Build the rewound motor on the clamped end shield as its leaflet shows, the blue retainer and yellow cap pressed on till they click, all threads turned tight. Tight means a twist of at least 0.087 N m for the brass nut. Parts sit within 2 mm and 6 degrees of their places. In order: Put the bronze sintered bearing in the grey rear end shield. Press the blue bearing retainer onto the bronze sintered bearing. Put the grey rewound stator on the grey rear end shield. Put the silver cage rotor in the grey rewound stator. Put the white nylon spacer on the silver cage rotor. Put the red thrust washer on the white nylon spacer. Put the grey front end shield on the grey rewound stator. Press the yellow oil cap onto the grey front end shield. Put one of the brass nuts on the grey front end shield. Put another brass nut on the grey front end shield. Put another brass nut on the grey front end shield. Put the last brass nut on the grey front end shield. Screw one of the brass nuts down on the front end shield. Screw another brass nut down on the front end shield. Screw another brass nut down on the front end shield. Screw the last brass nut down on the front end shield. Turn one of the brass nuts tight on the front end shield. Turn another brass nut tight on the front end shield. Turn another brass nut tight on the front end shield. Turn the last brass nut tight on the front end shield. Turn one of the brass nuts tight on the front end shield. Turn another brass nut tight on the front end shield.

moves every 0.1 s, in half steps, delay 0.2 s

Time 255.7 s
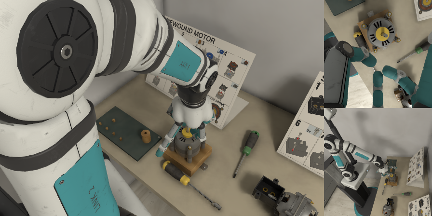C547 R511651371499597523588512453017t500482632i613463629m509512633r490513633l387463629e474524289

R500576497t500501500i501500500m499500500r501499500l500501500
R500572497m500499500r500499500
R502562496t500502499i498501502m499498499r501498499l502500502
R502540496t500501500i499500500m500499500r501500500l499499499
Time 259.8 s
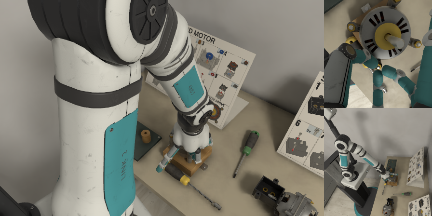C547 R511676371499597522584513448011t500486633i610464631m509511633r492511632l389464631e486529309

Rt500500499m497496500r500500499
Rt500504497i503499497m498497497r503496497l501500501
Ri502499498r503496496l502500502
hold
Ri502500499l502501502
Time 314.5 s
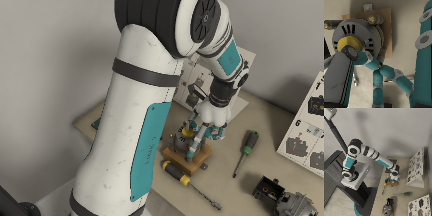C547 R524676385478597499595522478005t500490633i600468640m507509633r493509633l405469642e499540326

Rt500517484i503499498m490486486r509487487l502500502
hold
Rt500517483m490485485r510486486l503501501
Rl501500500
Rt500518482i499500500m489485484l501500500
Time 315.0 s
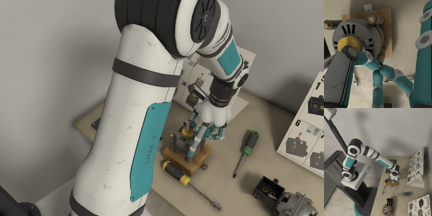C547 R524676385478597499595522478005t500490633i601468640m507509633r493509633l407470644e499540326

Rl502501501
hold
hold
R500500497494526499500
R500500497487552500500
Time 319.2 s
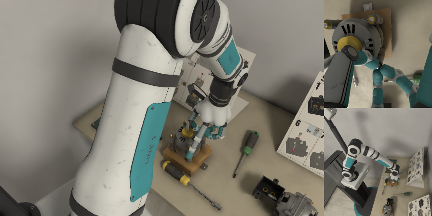C547 R524676385478598499595521479006t500489634i613464629m507509634r493508634l387463629e499540327

Rt500506497i495501504m496495497l504501503
Rt500506496m496495496r504496497l504501503
Rt500507495m495494495r504495496l503501503
Ri497501502l503501502
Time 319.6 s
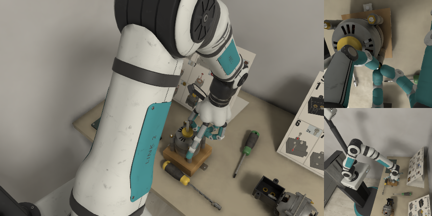C547 R524676385478598499595521478006t500489633i609465633m507509634r493508633l391464632e499540327

Rt500508494i497501502m495493494
Ri497501502r505494495l500500499
Rt500509493i498501502m494493493l496499497
hold
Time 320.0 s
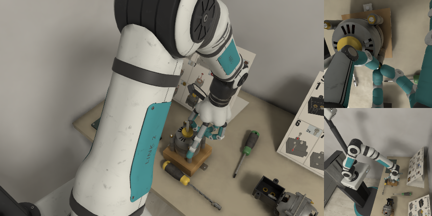C547 R524676385478598499595521478006t500489633i605466635m507509634r493508633l397466637e499540327

Rt500510492i498501502m494492492r506493494l496499497
hold
Rt500511491i498501501m493491492l501500500
Rt500512490m493491491r506492493
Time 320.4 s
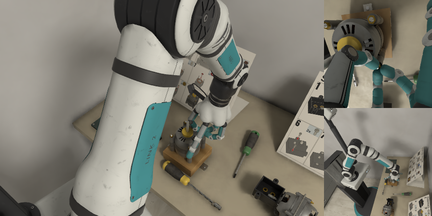C547 R524676385478598499595521478006t500489633i603466637m507509634r493508633l394466635e499540327

Ri498501501r507491493l501500501
Rt500513489m493491492r507491492l505502503
hold
Rt500514488i498500501m492491491r507490491l501500501
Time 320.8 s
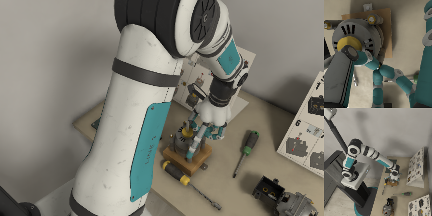C547 R524676385478598499595521478005t500489633i600468639m507508633r494508633l395466636e499540327

hold
Rt500515487i497501502m492490490r508490490
hold
Rt500516486i498501502m491489490r508489490l499500499
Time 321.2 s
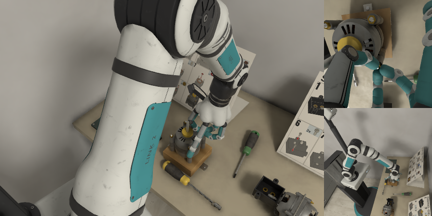C547 R524676385478598499595521478005t500489633i599468640m507508633r494508633l399467639e499540327

Rt500516485i498501501m491489489r509488489
hold
Rt500517484i498501501m490488488r509488488l499500499
hold
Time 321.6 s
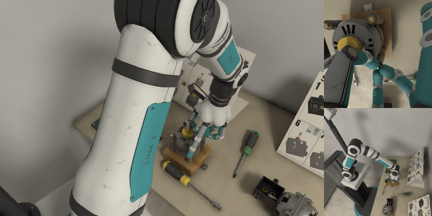C547 R524676385478598499595521478005t500490633i596469642m507508633r494508633l399467639e499540327

Rt500518483i498500501m490488487r510487487
hold
Rt500519481i498501501m489487486r510486486l497499498
hold
Rt500519480i498501501
Rt500520480i498501501m488486485r511485485
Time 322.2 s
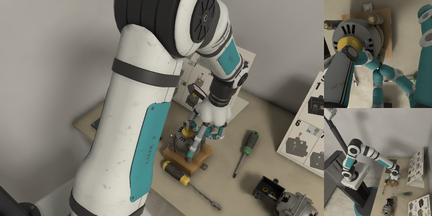C547 R524676385478598499595521478005t500490633i593470643m507508633r494508633l402468641e499540327

R500500497496516501500
R500500497490542500500t500520479i498500501l501500500
R500500497487558500500
R500500497486562499500
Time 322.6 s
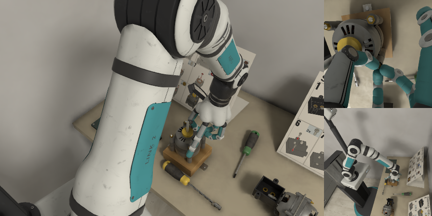C547 R524676385478597499594521473005t500490634i591471644m507508633r494508633l400468640e500541327

R500500497486564499500
R500500497486564499500
R500500497489546499500
R500500497496520498500
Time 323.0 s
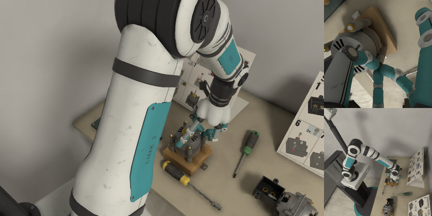C547 R524676385477597499572516432005t500490633i590471645m507508633r494509634l405469643e500541327

hold
hold
Rt500515486m490490490r507488489l496499498
Rt500505496m497497497r502496497l499500499
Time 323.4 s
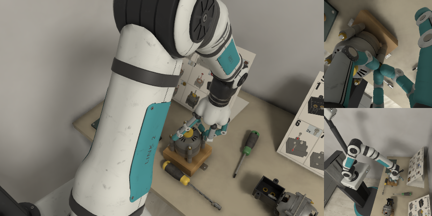C547 R524676385478598499557512418005t500490633i590471645m508508633r495509634l406469644e499540326

Rt500499500m500501500r500501500l501500500
hold
Rt500499500m501501500r499501500l503501502
Rt500498500m501501500r499502500l501500501
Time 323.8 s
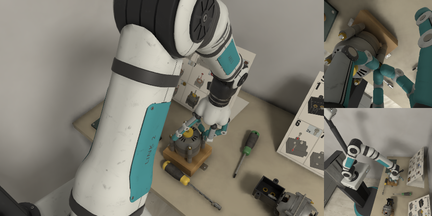C547 R524676385478598499557512418006t500489633i590471645m508508633r494509634l406469643e499540326

Rt500496500i504499498m501503500r498503500l499500500
Rm501502500r498503500l497499498
Rt500499500i510497494m500502500l490497494
Ri514495491r499500500l490497493
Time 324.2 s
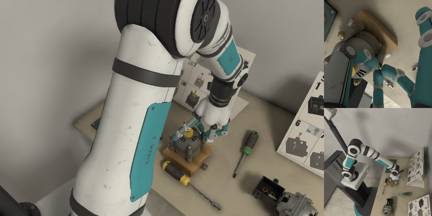C547 R524676385478598499557512418011t500486633i592470644m509510633r493511634l406469644e499540327

R499498498501492502500i515495490r500499499l485495489
R499498498510456502500i511496492l490497492
R500498497518422500500i507498494l495499496
R500498497521410501500m499500500l496499497
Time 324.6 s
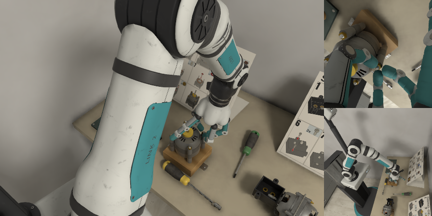C547 R524676385477597499562513423013t500486633i607465634m509511633r492512633l395465636e499541327

R500498497520418502500t500503500i503499497m498498500r501498500l495498495
R500498497511452501500t500506500m496496500r503496500
R500498497503484500500i501500499m497496500r503496500
Rm496495499r503496499
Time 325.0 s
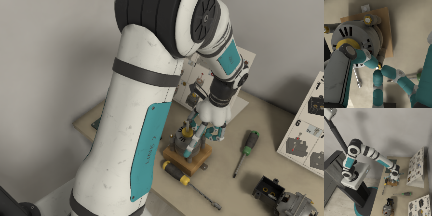C547 R524676385478597499594521475010t500488633i612463630m508510633r492511633l390464631e499541327

Rt500502498m498498498r501498499
Rt500505495i498501502m497496495r503497496l501501501
R497502497t500506495i496501503m496496495r503497496l503501503
Rt500507495i496501504m496495495r504496496l504502504
Rt500507495i496501503m495494495r504495496l505502504
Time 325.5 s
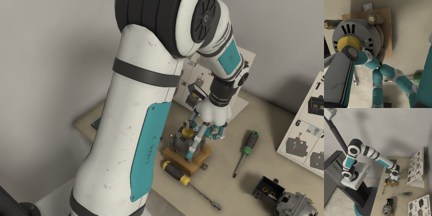C547 R524676385478597498595522478006t500489634i612464629m507509634r493508633l388463630e500541327

Rt500508495i495501504m495493495l504501504
Rt500508494i496501503r505494495l504501503
Rt500509494i497501503m494492494l503501503
hold
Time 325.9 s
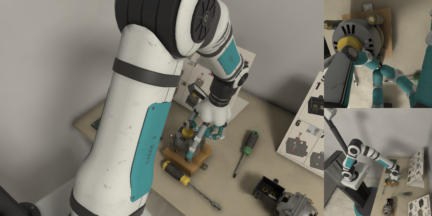C547 R524676385478597499595521478006t500490634i607465634m507510634r493509633l393465634e499541327

Rt500510492i497501502m494491492r505493494
Ri500500499m493491492r505492494l498499499
Rt500511491i501500499r506492493
Ri498501501m493490491r506491493l499500499
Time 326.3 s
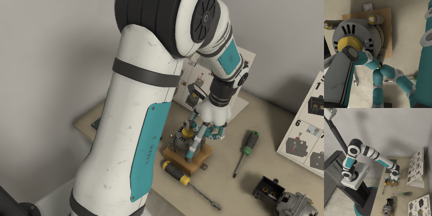C547 R524676385478597499595521478006t500490634i604466637m507510634r493509633l395466637e499541327

hold
Rt500512490i496501503m492489490r506491492
hold
Rt500513489i498501502r507490491l498499498
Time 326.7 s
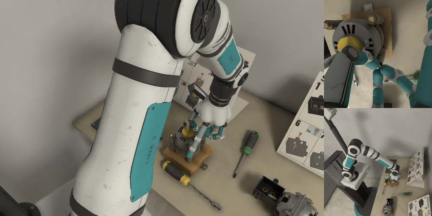C547 R524676385478597499595521478006t500490634i602467638m507510634r494509633l396466637e499541327

Rt500514488i498501501m491488489r507489491l498499498
hold
Rt500515487i498501501m490488488r507489490l497499498
hold
Rt500516486i498501501m490487487r508488489l498499498
hold
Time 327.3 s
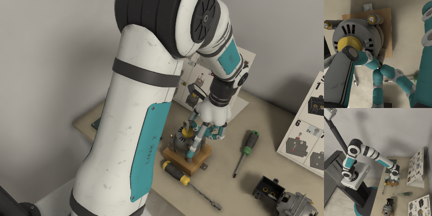C547 R524676385478597499595521478006t500490634i598468640m507510634r494509633l399467639e499541327

Rt500517485i498500501m489486486r508487488
Ri498500501l504501502
Rt500517484m489485485r509486487l505502503
Rt500518484i498501501l506502504
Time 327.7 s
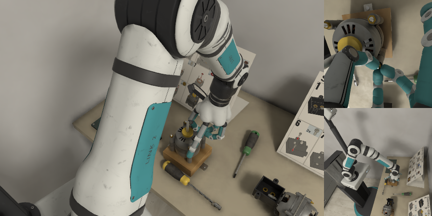C547 R524676385478597499595521478006t500490634i596469641m507510634r494509633l398467638e499541327

Rt500518483i498501501m488485484r509485486l506502504
hold
Rt500519482i498501501m487484483
Rt500520481i498501502r510484485l502501501
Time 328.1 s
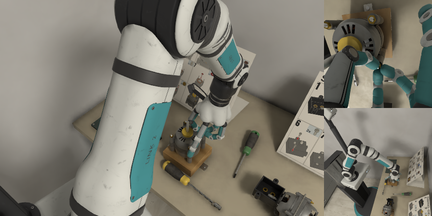C547 R524676385478597499595521478006t500490634i594470642m507509634r494509633l405469642e499541327

hold
Rt500520480i498501501m487483481r510484484l502501501
hold
Ri498500501l502501501
hold
R500500497500506500500
R500500497494530499500r510483484l502500501
R500500497489552499500
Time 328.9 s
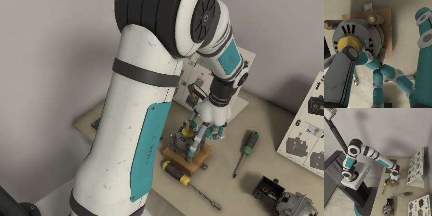C547 R524676385478597499595521478006t500490634i590471645m507509634r494509633l409471645e499541327

R499500498486562499500
R499502498486564499500
R499502498486564499500m483485481r508483484
R500502497487558500500
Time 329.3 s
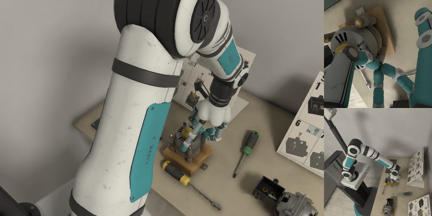C547 R524676385478598499583518447006t500490634i590471645m510508635r495509634l411471645e499540326

R500502497493534501500
R500502497497512500500
Rm484487483
hold
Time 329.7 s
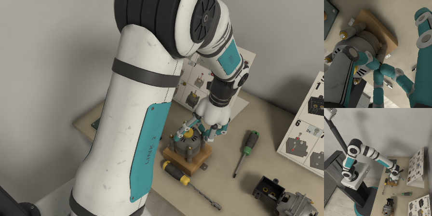C547 R524676385478597499557513419005t500490634i590471645m508507633r495509634l411471645e499540326

R500498497500500500500
hold
Rt501520480r508482483
hold
Rt501517484m488488487r507486486
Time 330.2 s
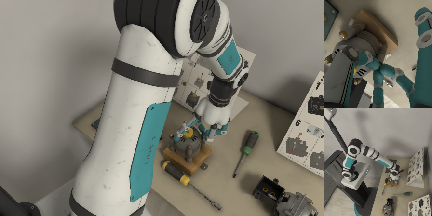C547 R524676385478597499557512419005t500490634i590471645m508507634r494509634l411471645e499540326

Rt500507495m494496496r503494496
Rt500499500m500501500r500501500
hold
Rt500499500m501501500r499501500
Rt500498500m501501500r499502500
Rt500496500m502503500r498503500
Rt500496500i502500499r498503500l498500499
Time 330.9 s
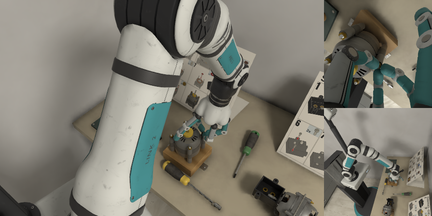C547 R524676385478597499557512419007t500489634i590471645m509508634r494510634l411471645e499540326

Rt500498499i512496493m500502499r499501499l488496493
Ri513496492m499501499l484495490
R499498498500496500500i513496492m498501499l484495489
R499500498508466501500i512496491l488496491
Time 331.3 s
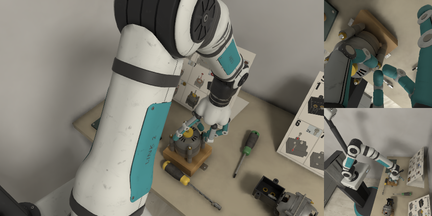C547 R524676385478597499557512419013t500485633i596469642m510511633r492512633l404469642e499540326

R500502497517428502500i509497492l492497493
R500500497520412502500l495498496
R500498497520412502500t500502500i504499496m499499500r501498500l497499497
R499498496514442501500t500505500m497496500r503495500
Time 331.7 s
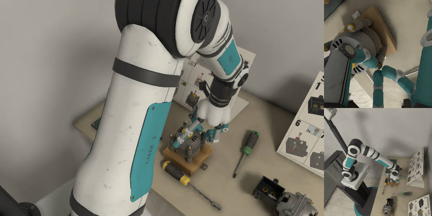C547 R524676385478597499582518446012t500485633i609465633m508511632r492512633l390464631e500541327

Rt500505500
R499498498t500505500m497496500r503495499
Rt500501499m499499499r501498498
Rt500507494i502499498m496495494r505493493l502501502
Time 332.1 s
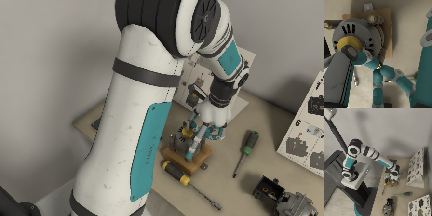C547 R524676384477597499595522478006t500489634i609465633m507509633r493509634l387463629e500541327

Rt500514487i499500500m492489488r509488487l505502505
Rt500519482i497501503m489485484r513483482l506502505
Ri495502504l506502505
Ri496501503l506502505
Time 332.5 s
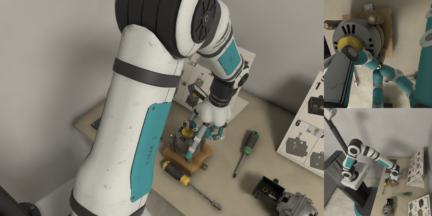C547 R524676385477597499595522478006t500490633i607465635m507509633r493509634l390464632e500541327

Ri496501503l506502505
Ri495501503l506502504
Ri497501502l506502504
Ri498501502l506502504
